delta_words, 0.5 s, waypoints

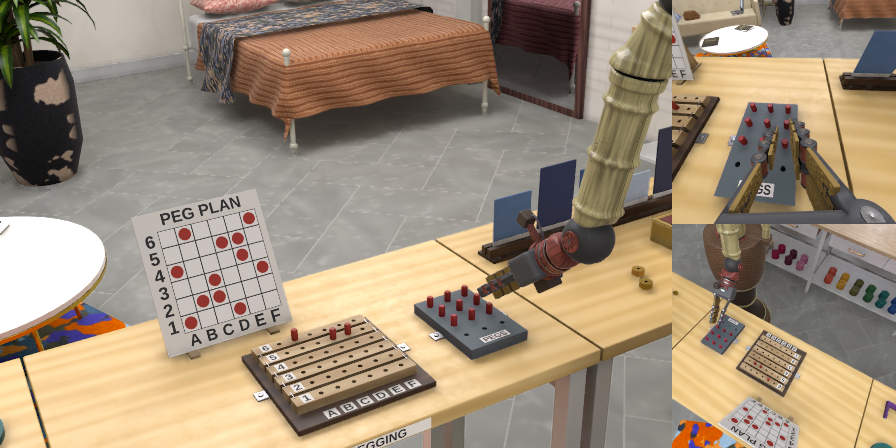R 253 771 1371, -43 65 63, 83 0 56, 18. Camera 851, -2 41 91, 100 5 0

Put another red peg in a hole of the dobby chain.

R right 1 down 28
